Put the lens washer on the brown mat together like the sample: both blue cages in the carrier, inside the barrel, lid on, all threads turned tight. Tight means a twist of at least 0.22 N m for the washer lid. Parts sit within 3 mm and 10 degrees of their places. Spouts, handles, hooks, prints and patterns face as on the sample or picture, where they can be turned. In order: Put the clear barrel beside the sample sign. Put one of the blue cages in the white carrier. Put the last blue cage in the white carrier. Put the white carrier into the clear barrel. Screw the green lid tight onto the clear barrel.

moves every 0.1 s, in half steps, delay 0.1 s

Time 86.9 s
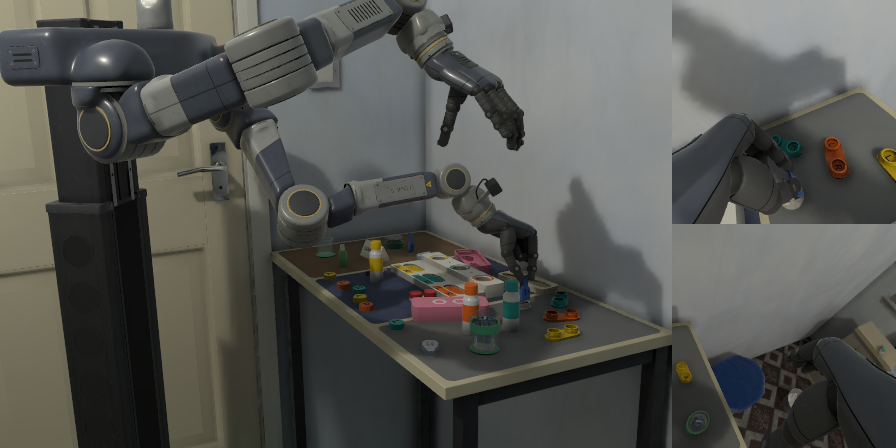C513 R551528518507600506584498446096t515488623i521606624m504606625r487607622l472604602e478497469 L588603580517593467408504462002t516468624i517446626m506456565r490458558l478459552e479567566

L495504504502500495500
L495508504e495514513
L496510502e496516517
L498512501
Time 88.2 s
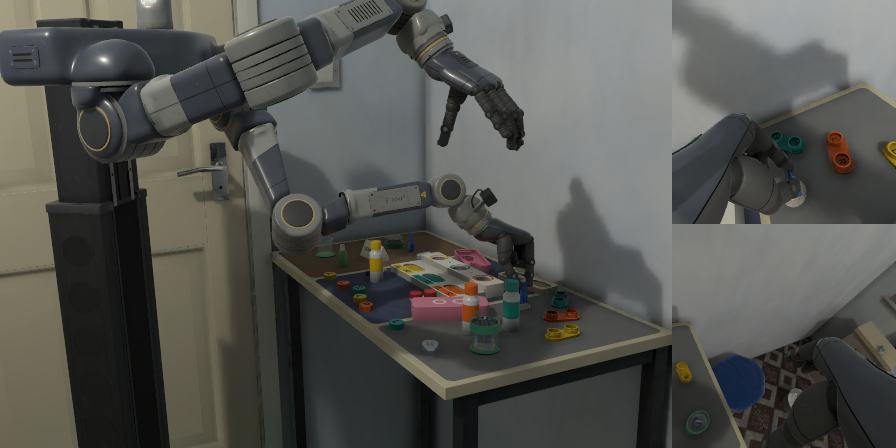C513 R551528518507600506584498446096t515488623i521606624m504606625r487607622l472604602e478497469 L587606580520593469408507462004t516469624i517445627m506456565r490458558l478459552e477571569

L498494501t500504500i500496500
L498486501t500507500i499486499m500500502r500500502l500500502
L498466501t499516499i498472498m500501505l501502503
L496448506502498499500t499511500i498478499m500500506r500503504l501502503
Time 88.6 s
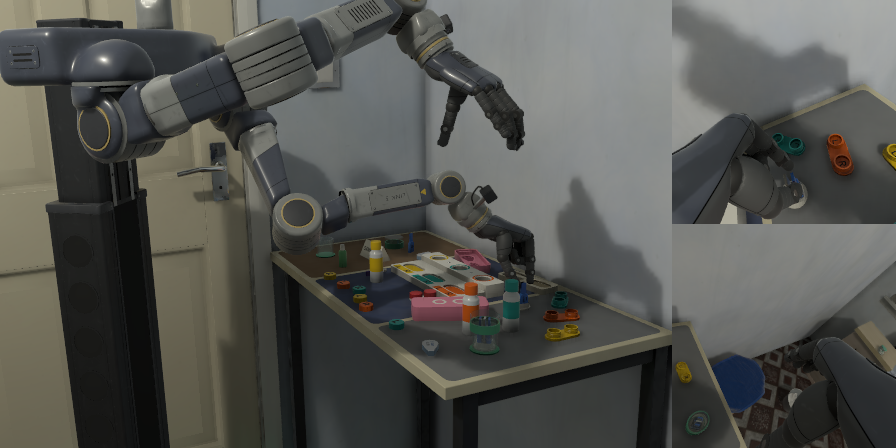C513 R551528518507600506584498445096t515488623i521606624m504606625r487607622l472604602e478497469 L587604581520593469408507462012t516475625i517440627m506456566r490458559l478459553e477571569

L485444530508494503500t499504500i499490499m500499504r500502504l500501502
L473452559513490505500t500497500m500500505r500500502l500500502
L466470584517488508500r500500502l500500502e507498501
L460490595520486511500r500500502e508502508
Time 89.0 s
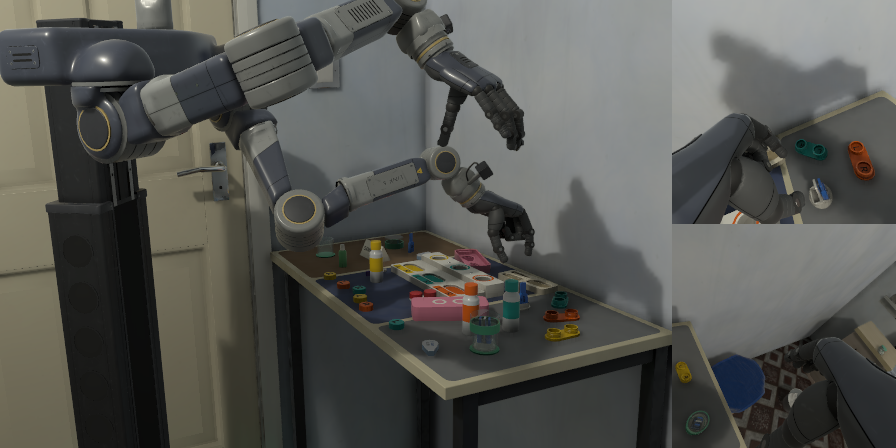C513 R551529518507600506584498445096t515488623i521606624m504606625r487607622l472604602e478497469 L583593590520595477410508457027t515482624i515425625m506456572r490459562l478460556e478569567

L457498599521484513500i500501500r500500502l500500502e506506513
L457500599521484513500r500500502
L460500600518484512500r500500502l500500502
L460498600519484514500l501500501e511520537
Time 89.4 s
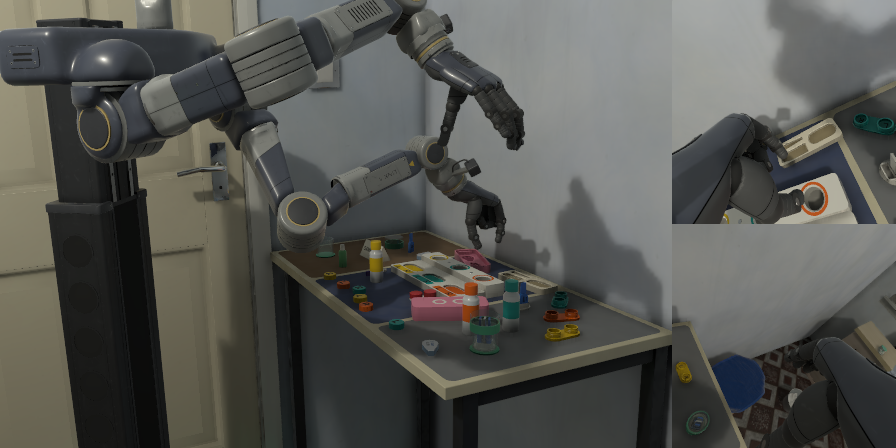C513 R551528518507600506584498446096t515488623i521606624m504606625r487607622l472604602e478497469 L574593612512599494415507448025t515481624i515426625m506456574r490459565l478460558e479570570

L459498598519484514500e512528549
L459500598519484514500l501500501e510528554
L460500600518484516500e511524556
L459500598518484516500e513520560
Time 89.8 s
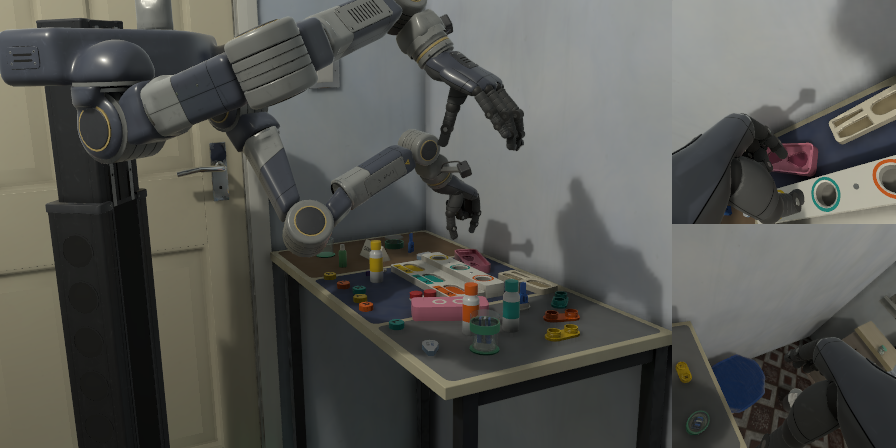C513 R551528518506600506584498446096t515488623i521606624m504606625r487607622l472604602e478497469 L565593635501600509421507439025t515481624i515426625m506456574r490460566l479461559e481576580

L459500598518484516500e510520563
L462500599515484515500e510518565
L462500599515484515500e509514568
L459500598516484517500e508510569
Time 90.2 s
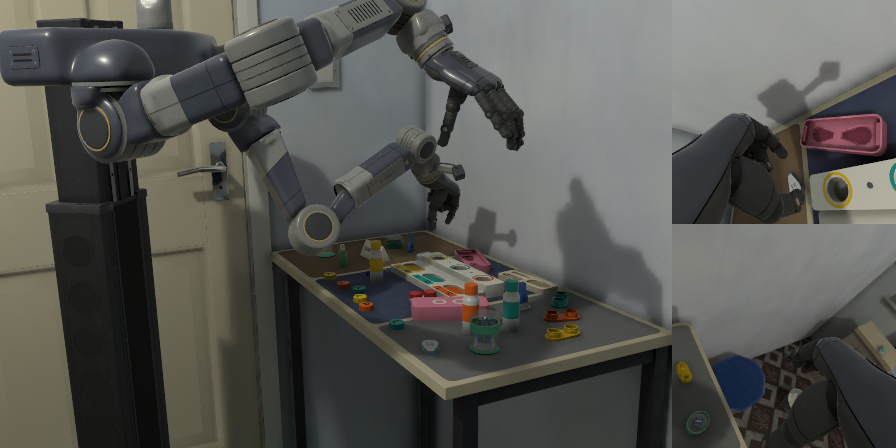C513 R551529518507600506584498446096t515488623i521606624m504606625r487607622l472604602e478497469 L556593658487597520429505430025t515481624i515426625m506456574r490460566l479461560e483580594

L460500600516484517500e508506569
L461502597514484518500e508502564
L464516589512486517500e505500548
L470528576510488513500
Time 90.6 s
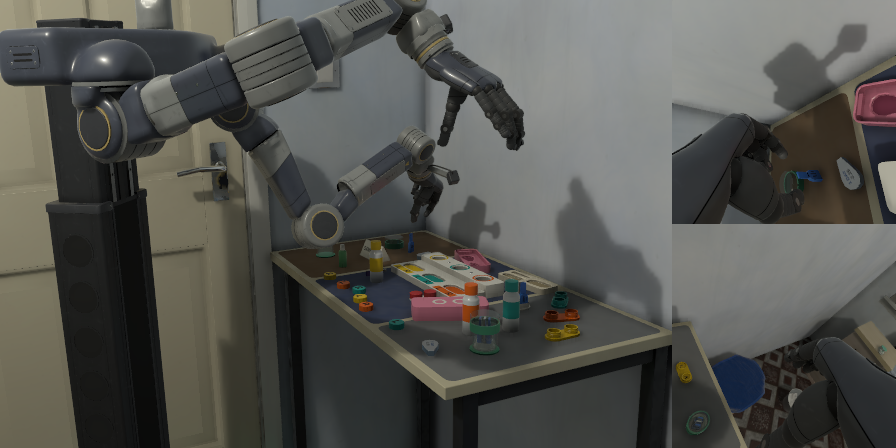C513 R551528518507600506584498446096t515488623i521606624m504606625r487607622l472604602e478497469 L547594680471591528437504422025t515481624i515426625m506456574r490460566l479461560e485582609

L480536545508492508500
L492534517
L496520502
L497504499
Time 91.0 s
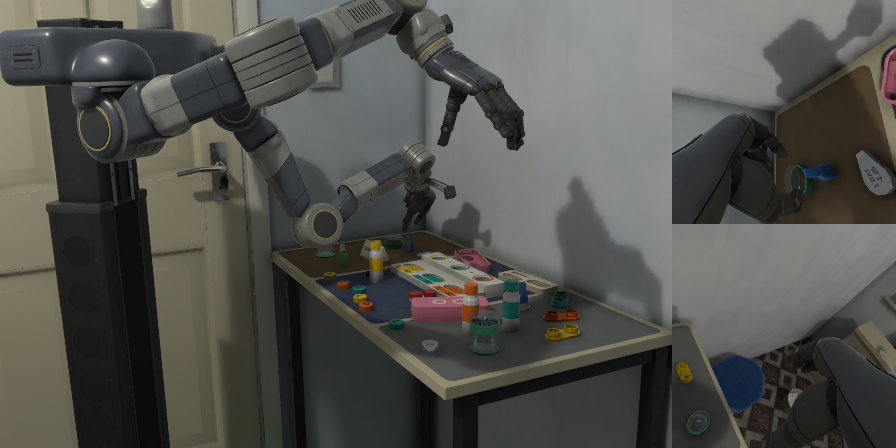C513 R551528518506600505584498446096t515488623i521606624m504606625r487607622l472604602e478497469 L543601689464588530441504419025t515481624i515426625m506456574r490460566l479461560e484582613

hold
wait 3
L497498497
hold
hold
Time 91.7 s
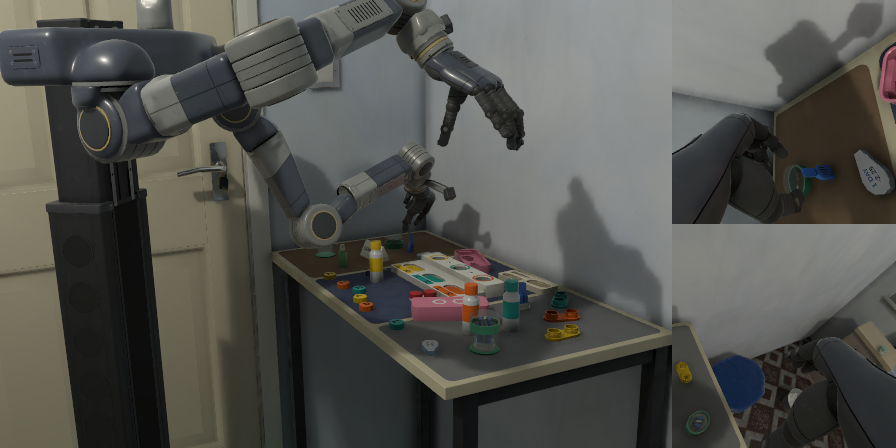C513 R551528518506600505584498446096t515488623i521606624m504606625r487607622l472604602e478497469 L543601688465588530441504420025t515481624i515426625m506456574r490460566l479461560e484583613

hold
L499502498501500502500t500496500i500504500
L499508498
L500512500t500496500i500504500
L498516501500498500500t500496500i500504500
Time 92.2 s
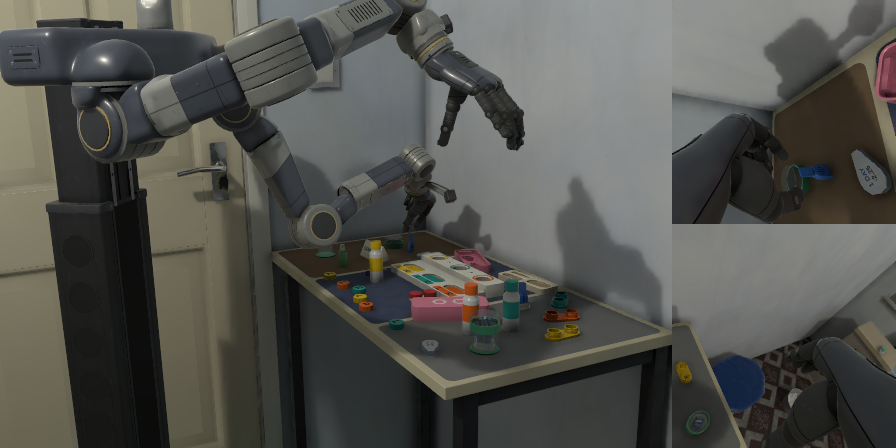C513 R551528518506600505584498446096t515488623i521606624m504606625r487607622l472604602e478497469 L543603688464588531441504420020t515478624i515429625m506456574r490460566l479461560e483583613

L497516499i500504500
L497516499t500497500i500504500
L497512499t500496500i500504500
L497510499i500504500
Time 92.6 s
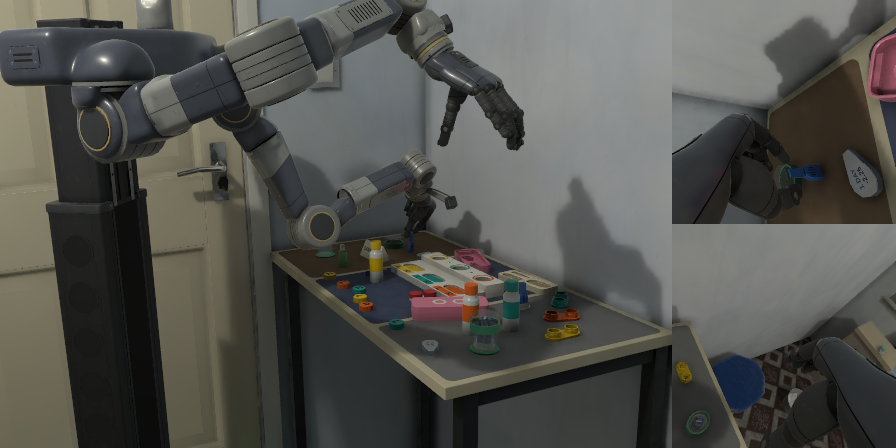C513 R551528518506600505584498446096t515488623i521606624m504606625r487607622l472604602e478497469 L543607688463588530441504419015t515474624i516433625m506456574r490460566l479461560e483583612

Lt500496500i500504500
Lt500496500i500504500
Lt500496500i500504500
Lt499496500i500505500
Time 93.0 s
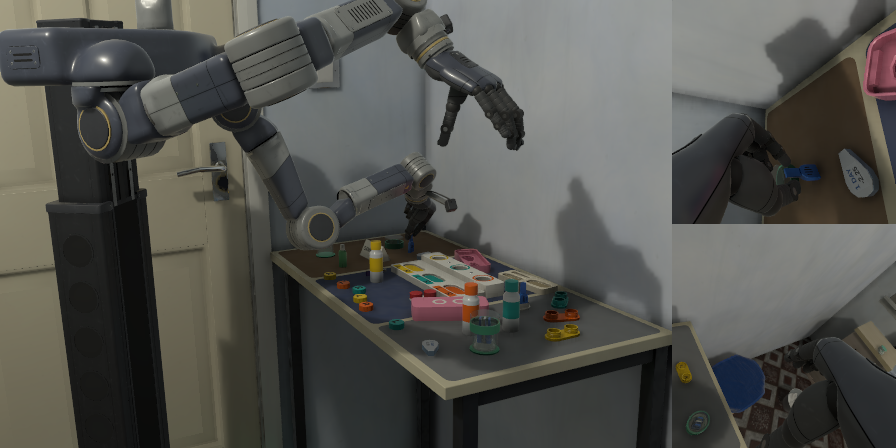C513 R551528518506600505584498446096t515488623i521606624m504606625r487607622l472604602e478497469 L543608688463588530441504419008t516470624i516438625m506456574r490460566l479461560e482584612

Lt499496500i500505500
Lt500496500i501505500
Lt500496500i501505500
Lt500498499i500503499
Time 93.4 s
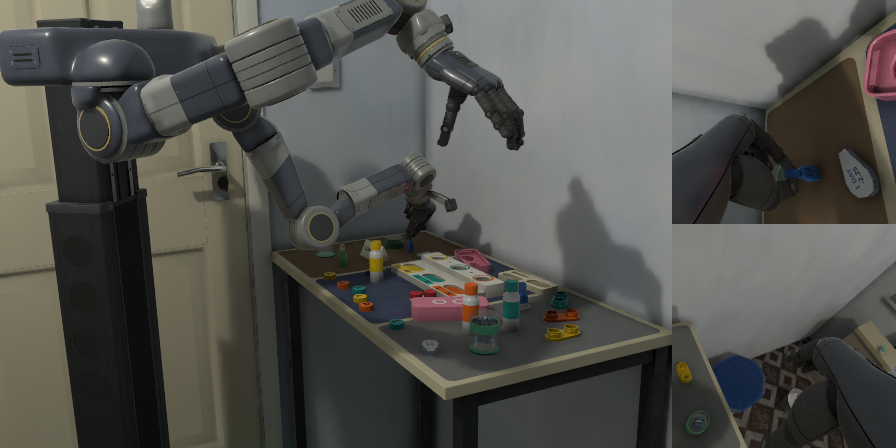C513 R551528518506600505584498446096t515488623i521606624m504606625r487607622l472604602e478497469 L543608688463588530441504419002t515466625i516442626m506456574r490460566l479461560e482584612

Lt501493498i501507497m500500498r500500497l500500498
Lm500500497
Lt501491498i501508498m500500497r500500497l501500497
Li501507498m500500497r500500497
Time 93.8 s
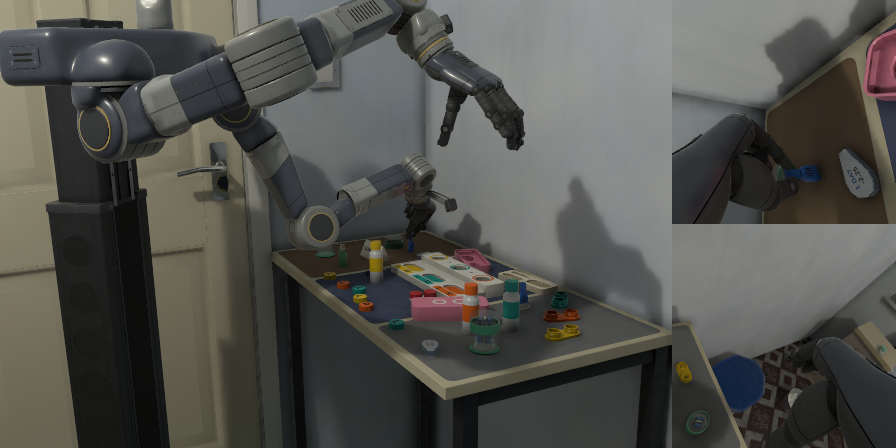C513 R551528518506600505584498446096t515488623i521606624m504606625r487607622l472604602e478497469 L543608688463588530441504419001t515466624i516443625m506456572r490460564l479461558e482584612

Lt501492498m500500497r500500497l501500498
Lm500500497r500500497l500500498
hold
Lm500500497r500499497l500500498
L497496499
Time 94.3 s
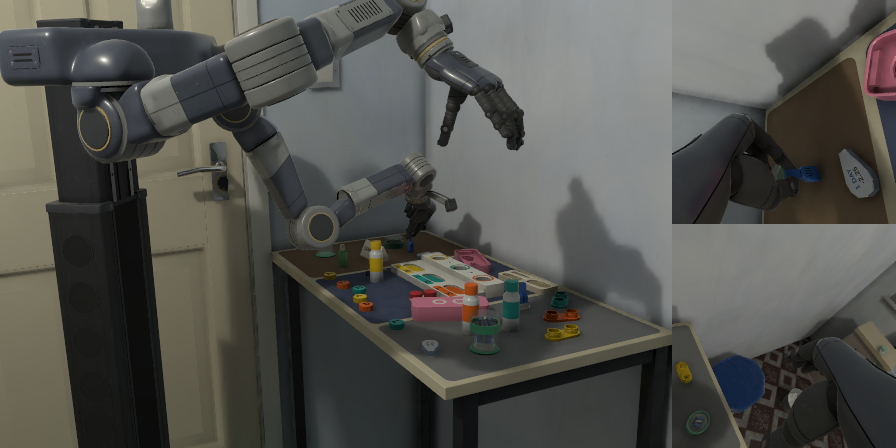C513 R551528518506600505584498446096t515488623i521606624m504606625r487607622l472604602e478497469 L543608688463588530441504419001t515465624i516443626m506456568r490460560l479460555e482584612

L497490499
L497474499m500499498r500499499l500499499
L497456499
L507450480500504500500
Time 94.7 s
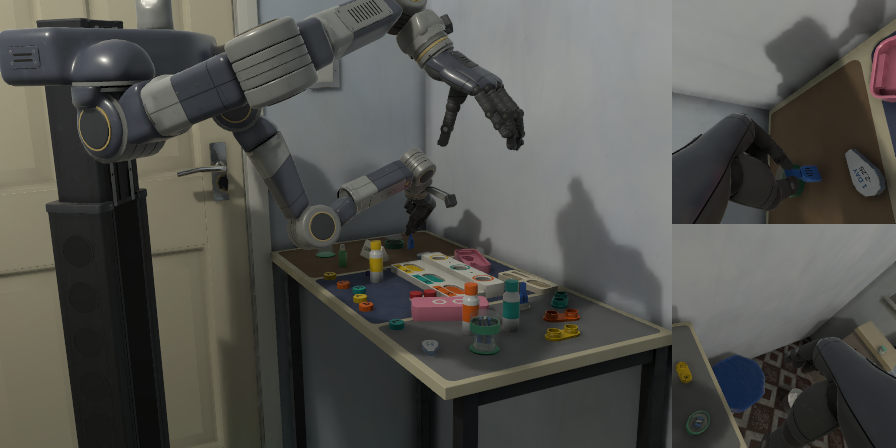C513 R551528518506600505584498446096t515488623i521606624m504606625r487607622l472604602e478497469 L543604688464588530441504419001t515465624i516443626m507455565r490459558l479460553e483583612

L519452448500508500500
L529466420500512500500
L533486405500516500500
L534496401500516500500
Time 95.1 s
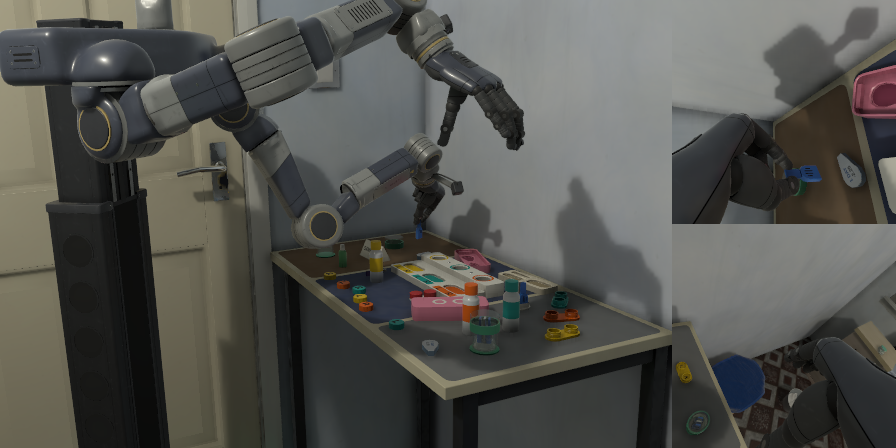C513 R551528518506600505584498446096t515488623i521606624m504606625r487607622l472604602e478497469 L549596676466588533435504424001t515465624i516443626m507455565r490458558l478459553e485582609

L535498400500516500500
L536498402500516500500
L536500402499516498500
L538498401499518498500
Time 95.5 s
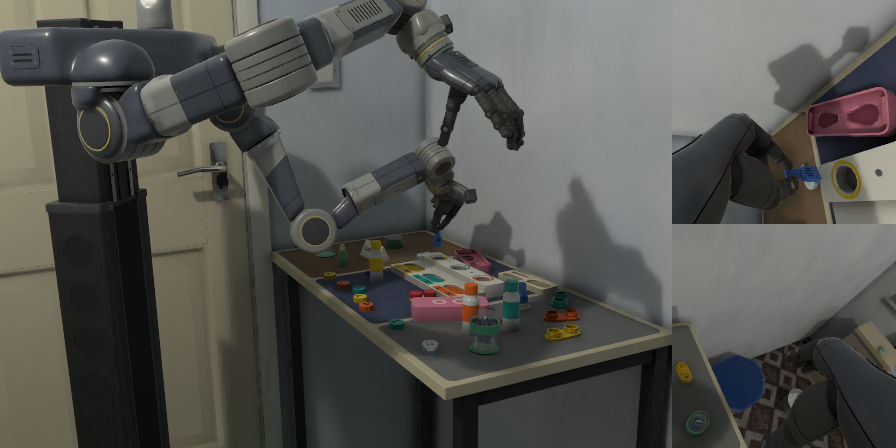C513 R551528518506600505584498445096t515488623i521606624m504606625r487607622l472604602e478497469 L557596654471588537426504433001t515465624i516443626m507455565r490458558l478459553e483583603

L537498399498518501500
L535500400498516501500
L536498402499516498500
L536498402499516498500
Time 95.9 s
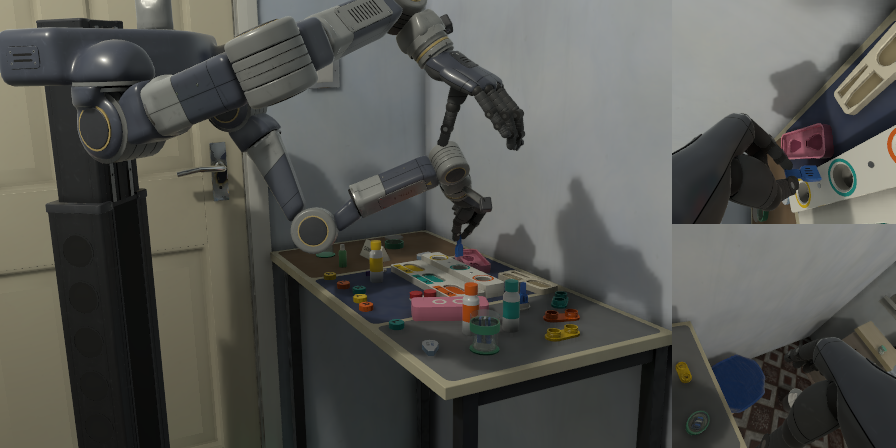C513 R551528518507600505584498445096t515488623i521606624m504606625r487607622l472604602e478497469 L566596631476588541418504443001t515465624i516443626m507455565r490458558l478459553e484581597

L536498402497516499500
L534500403498518501500e521478478
L536498402500518500500
L536498402499516498500
